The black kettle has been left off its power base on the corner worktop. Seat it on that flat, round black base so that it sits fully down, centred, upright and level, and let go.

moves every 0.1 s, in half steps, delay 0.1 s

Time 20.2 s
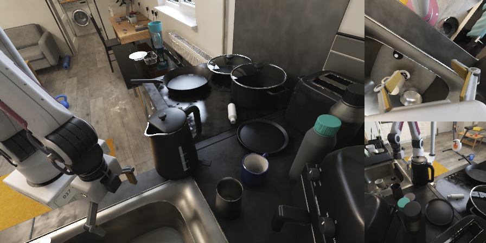C541 R437628316500600500538500592144

hold
R502496517501500493500
R504488545505498482500
R508482581508496471500
R513478607510496462500
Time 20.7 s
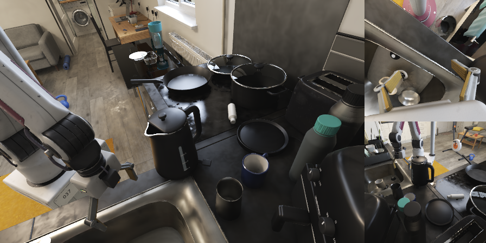C541 R438626323509600502537495593144

R518478623510496457500
R522480627510498453500
R530482617509500455500
R536484605506504457500
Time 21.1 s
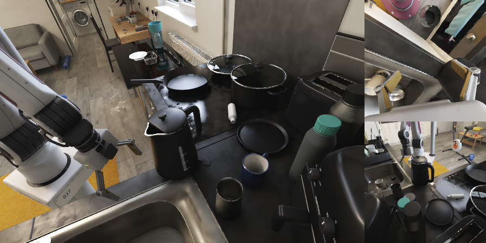C541 R442623344534594507532481593144

R541484589501508462500
R542482573499510467500
R543480561498512472500
R543476552494514474500
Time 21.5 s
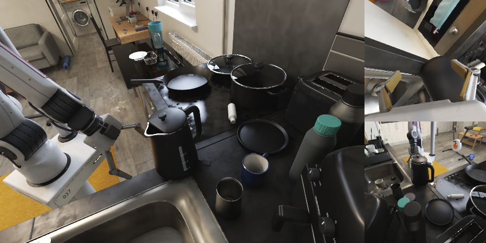C541 R448621357551586504533476591144

R543472548489518474500
R540466541487522473500
R534462532483526475500
R523460524480528477500
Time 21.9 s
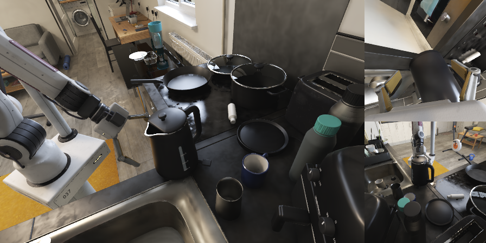C541 R457616365565575490541477588144

R516460519476530478500
R512460516472528480500
R511460513470528479500
R510462511467526478500
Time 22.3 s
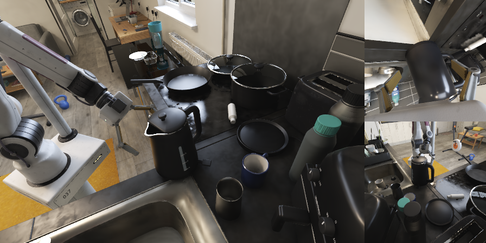C541 R459609368570563466554485583144

R509464509466526476500
R512466510466524476500
R512468507466522476500
R514468506464520476500
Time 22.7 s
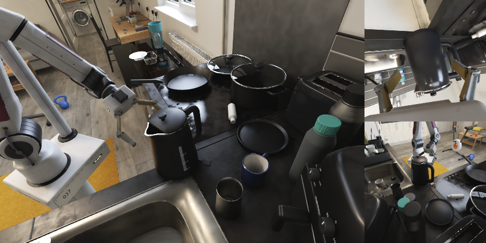C541 R461603369570547447563492577144

R514470506463520474500
R512474507466516476500
R509480505472514480500
R506488504480508487500
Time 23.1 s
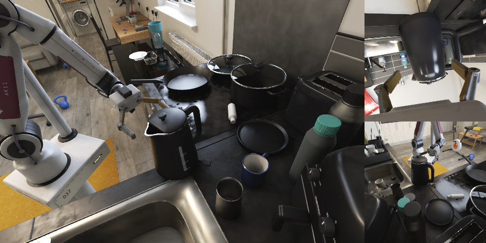C541 R463598370568523431571499570144

R505494502
hold
R502500499499500498500
hold
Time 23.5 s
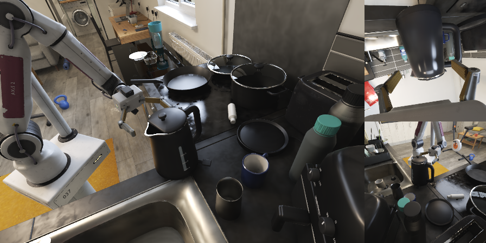C541 R464597371568517429573500569144

hold
R501500497
R515504486
R535508472
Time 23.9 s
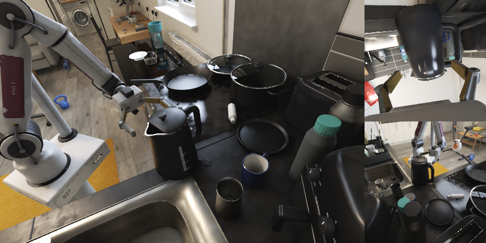C541 R464597370568517429573500569144

R557512452
R567514441
R563514442
R550512451
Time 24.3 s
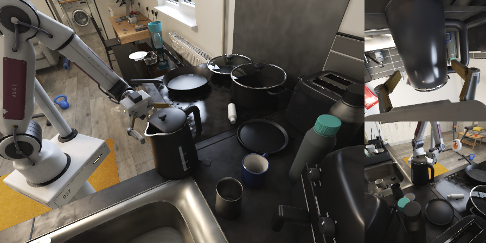C541 R473599362567517428573500568144

R534508465
R523506475
R514504487
hold
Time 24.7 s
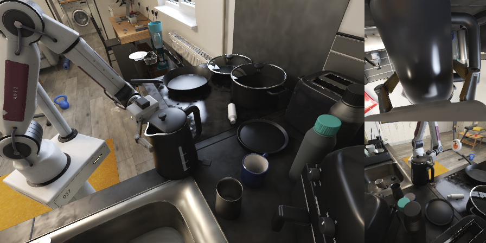C541 R479601356568517428573500569144

hold
hold
R500500500500500500460
R500500500500500500460
R500500500500500500460
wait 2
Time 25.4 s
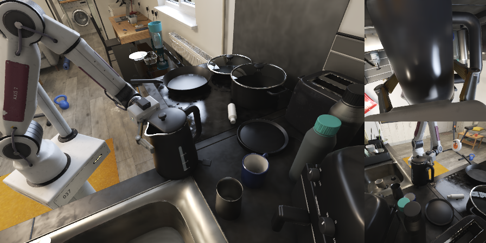C541 R480601356568517429573500569135

R500500500500500500460
R499500498500502500490
R499500498500502500490
R499500498500502500490
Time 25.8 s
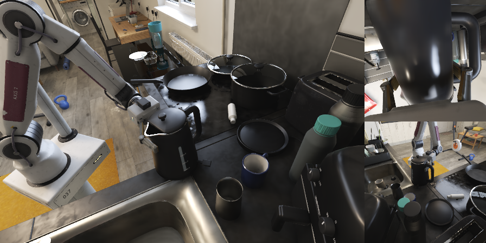C541 R480601356568517428573500569129

hold
R499500498500500500500
hold
hold
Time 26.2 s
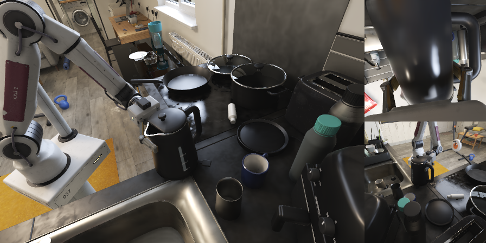C541 R480601356568517428573500569129

hold
hold
hold
R499490498
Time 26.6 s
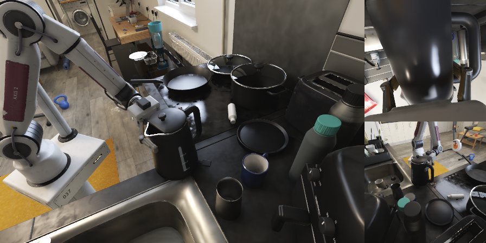C541 R480601356568517428573500569129

R500476500
R510456502
R521438507
R527438509
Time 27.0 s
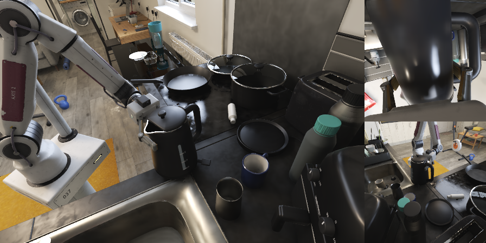C541 R481597356567518428573502569129

R524454508
R516472505
hold
hold
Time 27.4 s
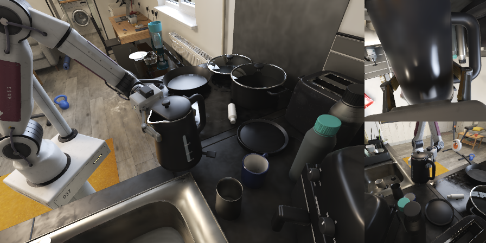C541 R485590357568517428573500569129

hold
R516494505502494499500
R536492514502486499500
R557488521502478499500
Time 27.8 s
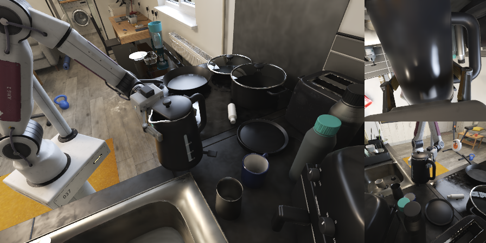C541 R486590357569517430571501570129

R571488527502470499500
R587486533502464499500
R598486537502460499500
R603486538500458500500
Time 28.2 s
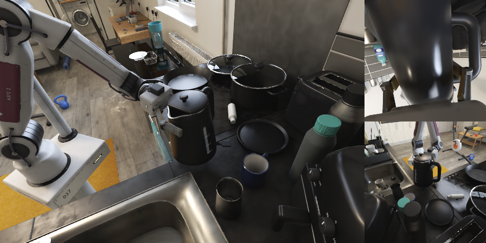C541 R502589363582517446555500584129

R603488538501456502500
R603490537501456502500
R602492535501456502500
R604492534500458500500
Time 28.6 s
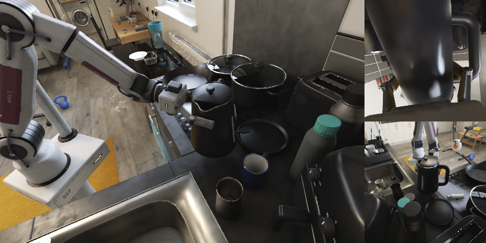C541 R520588369594517470531499595129

R604492534500458500500
R601492533500458500500
R597494530500460500500
R590498525500462500500
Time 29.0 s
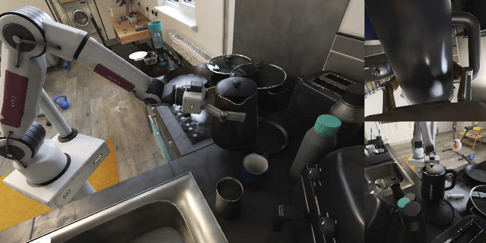C541 R536588374598517492509499600129

R586502520500464500500
R579502517500466500500
R576504514500470500500
R571504512500472500500
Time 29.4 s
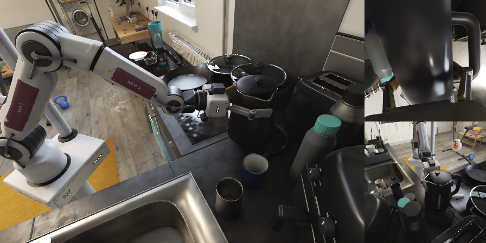C541 R551590378598517513486500599129

R555504508500478500500
R539502503500484500500
hold
hold
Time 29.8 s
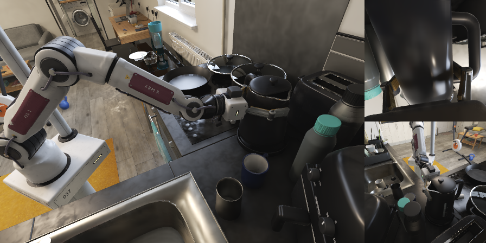C541 R561592380595518526473500596129

hold
hold
hold
R500494500
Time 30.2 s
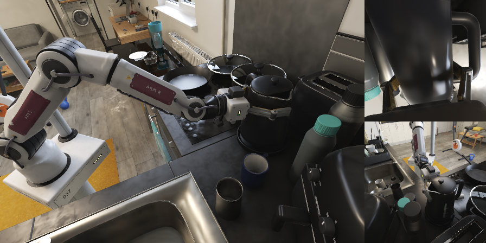C541 R561592379595517526473500596129

R500498500
R501506502
R499516503
R499520503
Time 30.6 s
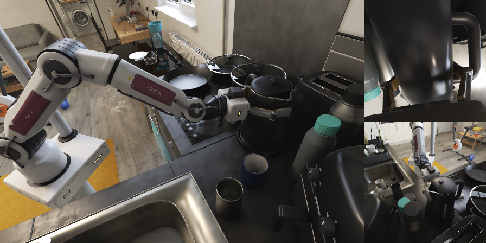C541 R562593380595517526473500596129

R499518503
R498512501
R498506501
hold
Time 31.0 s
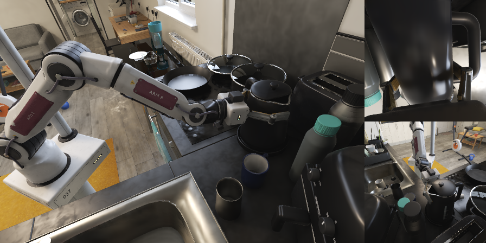C541 R562597380595517526473500596129

hold
R498498501501500502515
R500504500500500500500
hold
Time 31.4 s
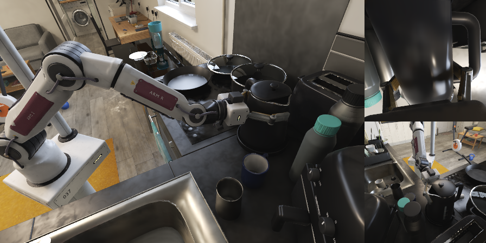C541 R562597380595517526473500596129

hold
hold
hold
hold
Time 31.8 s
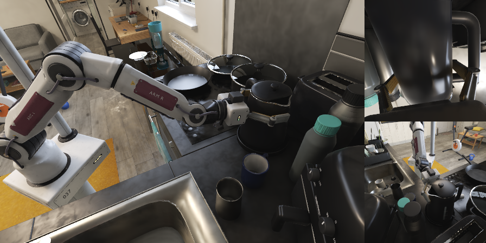C541 R562597380595517526473500596144

hold
hold
hold
hold
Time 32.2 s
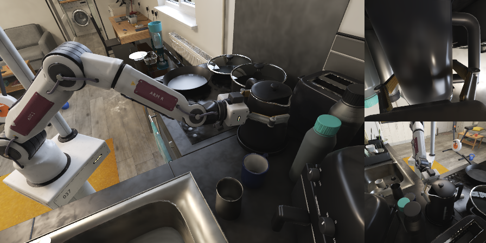C541 R562597380595517526473500596144

R482498495
R461492488
R425484479
R399478472
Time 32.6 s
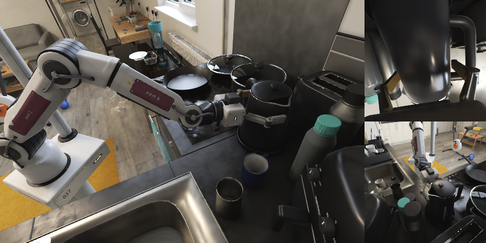C541 R558597379595517526473500596144

R381472467
R379470466
R394472470
R413476476
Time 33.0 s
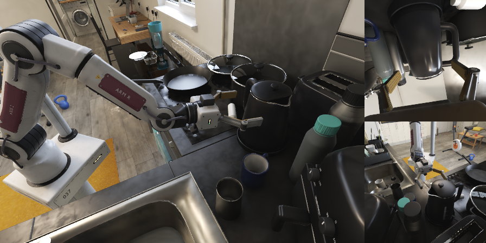C541 R537592373595517526474500596144

R446486486
hold
hold
hold
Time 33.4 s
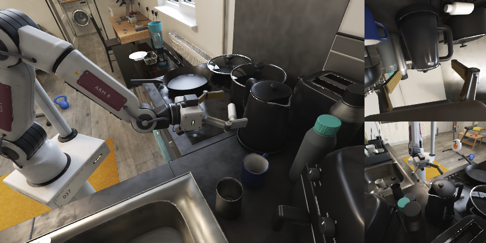C541 R528590371595517526473500596144

hold
hold
hold
hold
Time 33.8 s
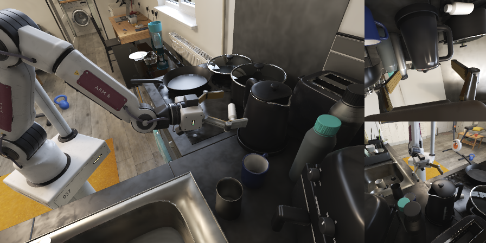C541 R528589371595517526473500596144

hold
hold
hold
hold
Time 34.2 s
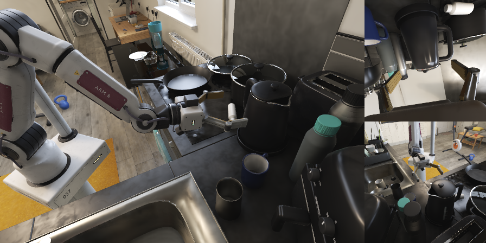C541 R528589371595517526473500596144

done
